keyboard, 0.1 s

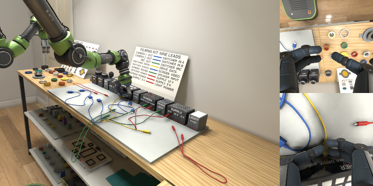R -80 418 1125, -14 98 16, -77 -21 60, 3, tips 0 -12 127, 12 7 131, -12 10 131. L -592 217 1283, 0 100 0, -55 0 83, 20, tips 0 19 130, 12 -18 131, -12 -18 131. Base. Camera 447, 2 33 95, 100 -7 0

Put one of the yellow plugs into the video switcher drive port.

R> a3 s3 x3 thumb 0 -2 2 index 0 1 1 middle 0 1 1
